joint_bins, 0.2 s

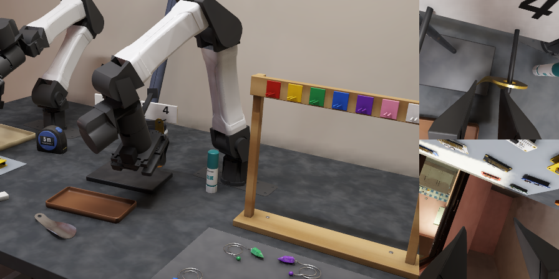R joints 8 -45 155 3 95 -31, 354 -295 131, 92 5 -40, -26 82 -50, 75. L joints 20 13 110 80 77 29, 217 181 75, -45 -8 -89, -19 98 1, 38. Camera 1072 815 508, -81 -47 -34, -52 85 5

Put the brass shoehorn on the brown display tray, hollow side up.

128 128 128 128 128 128 255 125 128 122 128 130 127 127
